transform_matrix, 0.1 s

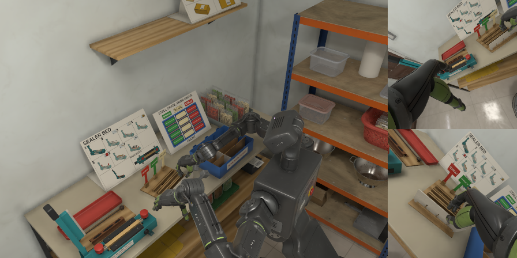R 538 8 119, 11 3 -99, 97 22 12, 13, tips 15 33 124, 24 61 126, 7 61 125, -10 40 66, -21 40 59. L 309 361 344, 0 0 -100, -100 0 0, 96, tips 15 12 123, 21 -106 124, 4 -106 125, -13 -107 122, -28 -104 102. Base. Camera -273 989 1361, 48 -64 -60, -81 -58 -4
right matrix: -0.219 0.969 0.114 0.538 0.976 0.218 0.027 0.008 0.002 0.117 -0.993 0.119; gripper: 0.013; thumb: 0.015 0.033 0.124; index: 0.024 0.061 0.126; middle: 0.007 0.061 0.125; ring: -0.010 0.040 0.066; little: -0.021 0.040 0.059
left matrix: 0.000 -1.000 -0.001 0.309 -1.000 0.000 -0.002 0.361 0.002 0.001 -1.000 0.344; gripper: 0.096; thumb: 0.015 0.012 0.123; index: 0.021 -0.106 0.124; middle: 0.004 -0.106 0.125; ring: -0.013 -0.107 0.122; little: -0.028 -0.104 0.102
base: 0.000 0.000 0.000

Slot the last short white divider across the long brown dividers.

right matrix: -0.099 0.987 0.124 0.541 0.995 0.098 0.015 0.036 0.002 0.125 -0.992 0.119; gripper: 0.014; thumb: 0.015 0.032 0.124; index: 0.023 0.061 0.125; little: -0.022 0.039 0.059
left matrix: 0.000 -1.000 -0.002 0.309 -1.000 0.000 -0.002 0.361 0.002 0.002 -1.000 0.344
